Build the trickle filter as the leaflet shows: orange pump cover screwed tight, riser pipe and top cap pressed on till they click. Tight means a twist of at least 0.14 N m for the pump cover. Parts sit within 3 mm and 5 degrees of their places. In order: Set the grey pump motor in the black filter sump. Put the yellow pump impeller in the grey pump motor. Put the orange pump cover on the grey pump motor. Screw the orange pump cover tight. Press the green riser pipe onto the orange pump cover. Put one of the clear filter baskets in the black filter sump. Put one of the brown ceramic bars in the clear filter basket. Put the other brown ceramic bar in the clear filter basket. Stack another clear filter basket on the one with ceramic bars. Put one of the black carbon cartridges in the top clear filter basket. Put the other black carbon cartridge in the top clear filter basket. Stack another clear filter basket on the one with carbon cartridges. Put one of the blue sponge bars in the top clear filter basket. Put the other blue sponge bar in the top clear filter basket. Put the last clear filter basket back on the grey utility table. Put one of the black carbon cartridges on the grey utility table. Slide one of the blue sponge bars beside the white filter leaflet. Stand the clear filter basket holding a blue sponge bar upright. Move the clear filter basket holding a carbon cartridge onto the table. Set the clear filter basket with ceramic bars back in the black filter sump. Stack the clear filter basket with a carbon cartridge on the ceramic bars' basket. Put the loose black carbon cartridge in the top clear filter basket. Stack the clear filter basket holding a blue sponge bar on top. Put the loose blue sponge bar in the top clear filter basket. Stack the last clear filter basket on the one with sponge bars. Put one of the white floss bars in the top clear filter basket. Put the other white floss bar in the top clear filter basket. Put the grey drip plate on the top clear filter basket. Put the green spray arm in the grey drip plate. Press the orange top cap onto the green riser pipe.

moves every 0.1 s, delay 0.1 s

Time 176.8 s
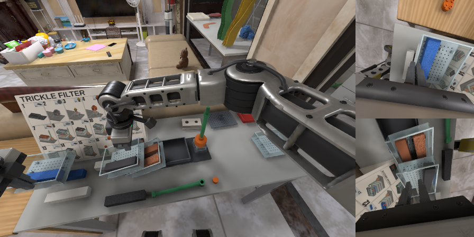C548 R457602313486599499517501401018e536535304 L388609279500600500482500598003e374519218

R499504521500500503500
R500501510
hold
R500500500
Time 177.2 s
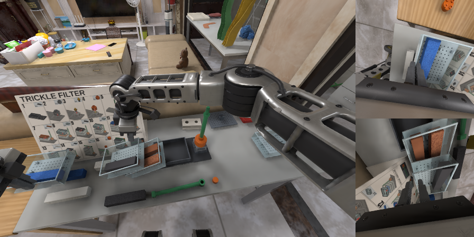C548 R457604321482598498517501401018e536538304 L388609279500600500482500598003e374519218

hold
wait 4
R499505499
R497510499
R496516499
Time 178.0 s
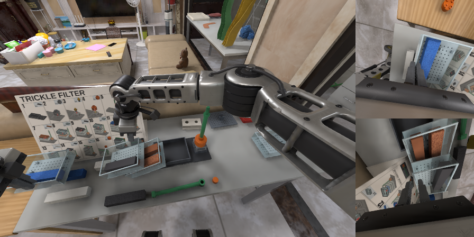C548 R457604321482598498517501401018e536538303 L388609279500600500482500598003e374519218

R497519500
R497517500
R498511500
hold
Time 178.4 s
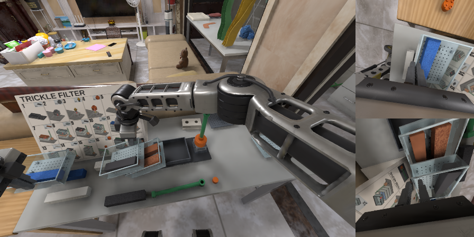C548 R456612321482598498517501401018e533542302 L388609279500600500482500598003e374519218

R500501500
hold
hold
R500500500500500500482
hold
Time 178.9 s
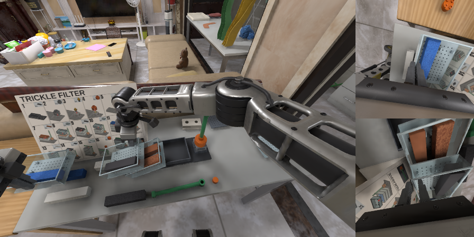C548 R455613321482598498517501401018e533543302 L388609279500600500482500598003e374519218

hold
hold
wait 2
R500496500
R500490500
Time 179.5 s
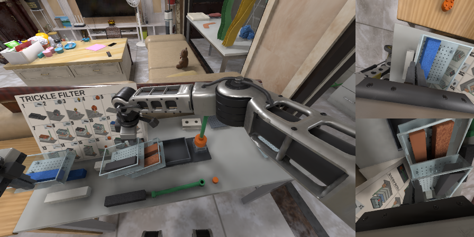C548 R455613321482598498517501401003e533543302 L388609279500600500482500598003e374519218

R500481498
R501476496
R501477496
R501484497
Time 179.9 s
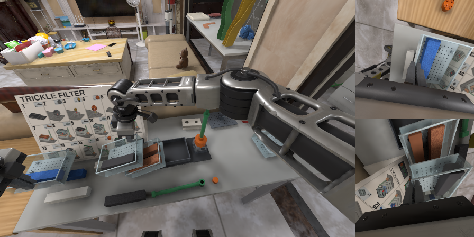C548 R456605320482598499517502401003e534539303 L388609279500600500482500598003e374519218

R500491498
hold
hold
hold
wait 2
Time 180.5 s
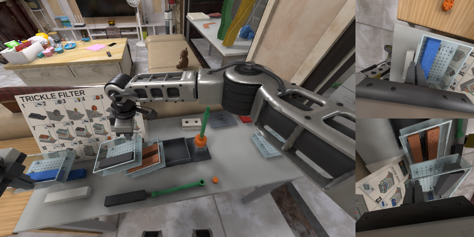C548 R456602319482598498517501401003e535536303 L388609279500600500482500598003e374519218

hold
R505499497499500501500
R511498493
R522495486500500502500
R531494479499500503500
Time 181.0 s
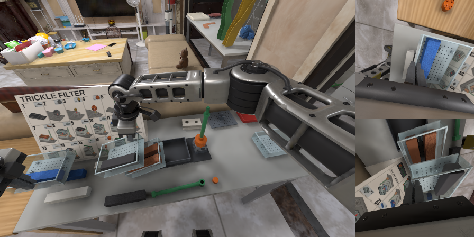C548 R459601317481598498517501401003e538536304 L388609279501600500482500598003e374519218

R539493475499500503500
R543493472498500502500
R544493471498500503500
R545493472498499503500
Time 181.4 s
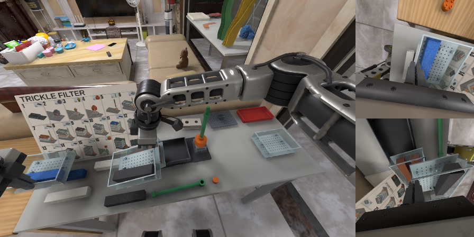C548 R476598306477597498517501401003e557534307 L388609279501600500482500598003e374519218

R547493476498499503500
R549495481499500503500e553494487
R551496487499500503500e554493482
R552497492498499503500 Le500501499
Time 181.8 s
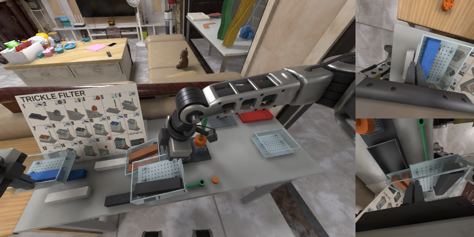C548 R496596297472596497517502401003e580532304 L388609279501600500482500598003e374519218

R552498498498499503500
R552499503499500503500
R553501505499500502500
R552500508499500503500
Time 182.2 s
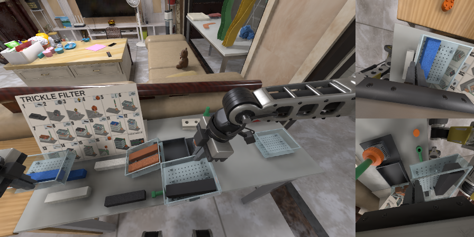C548 R519596297467594495518501402003e604531291 L388609279501600500482500598003e374519218

R550503511498500503500
R549507515498500503500
R546511520499499503500
R543515525499499503500
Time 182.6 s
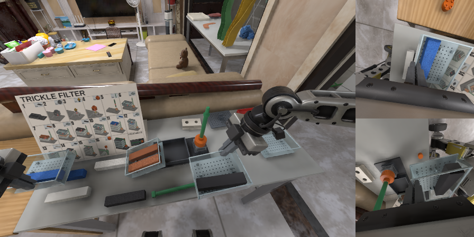C548 R541598302463593493518500402003e621531272 L388609279501600500482500598003e374519218

R538519530499500503500
R534522533499500503500
R532523534500500503500
R532523534500500503500
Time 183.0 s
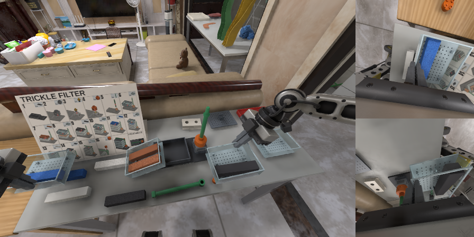C548 R557606315459591492519500402003e624533267 L388609279500600500482500598003e374519218

R532523534499500503500
R531523533499499503500
R526525528
R519525520500500501500
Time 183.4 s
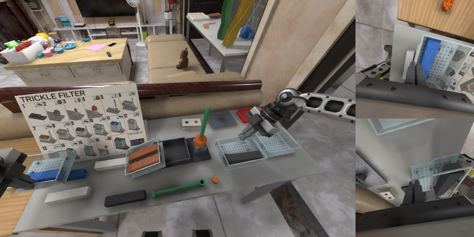C548 R570617329455589490520499402003e620538272 L388609279500600500482500598003e374519218

R510521511e491508510
R504516504
R501510501
R500508500
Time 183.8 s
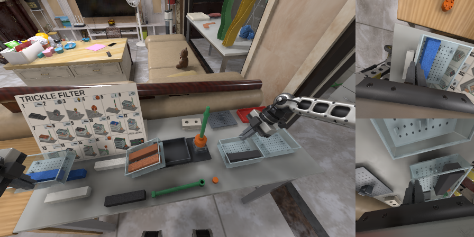C548 R574625334454588491520500402003e616543277 L388609279500600500482500598003e374519218

R500507500
R500506500
R500503500
hold
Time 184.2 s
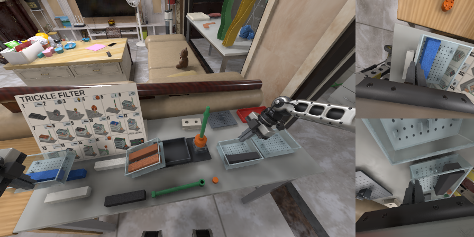C548 R574628334454588490519499402003e615544278 L388609279500600500482500598003e374519218

hold
hold
R500501499500500500515
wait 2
R500500500
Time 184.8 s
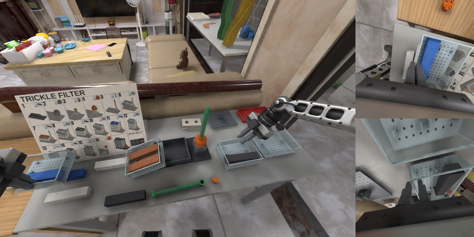C548 R574628334454588490519500402018e615544278 L388609279500600500482500598003e374519218

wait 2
R503494501
R506488501
R505482498501501498500
R502480493501501494514
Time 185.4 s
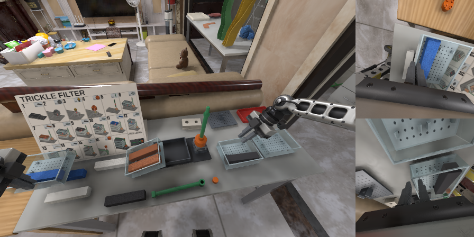C548 R575626334454588491519500402018e616543277 L388609279500600500482500598003e374519218

R493483487501501489500
R483490481501502485500
R477494476501502483500
R475496474501502482500
